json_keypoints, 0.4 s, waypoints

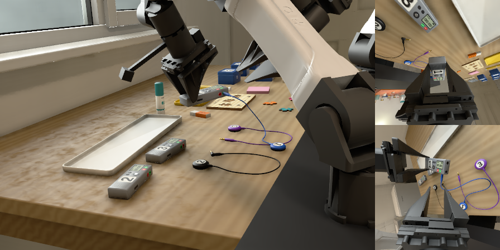R 317 -116 936, 56 51 -65, -34 -57 -74, 34. L 429 -51 894, -23 -46 -86, 83 -55 7, 37. Camera 52 731 1082, 42 -86 -28, -90 -42 -5
{"right": {"points": [249.6, -177.2, 1014.1, 326.3, -100.7, 955.9, 307.9, -131.4, 916.1]}, "left": {"points": [456.5, 3.8, 996.9, 452.4, -67.2, 896.1, 404.7, -35.4, 892.0]}}

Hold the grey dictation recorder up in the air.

{"right": {"points": [253.3, -176.5, 1012.6, 329.7, -99.8, 954.4, 311.4, -130.5, 914.5]}, "left": {"points": [457.1, 4.4, 1001.7, 448.0, -64.3, 900.9, 409.2, -37.4, 897.2]}}
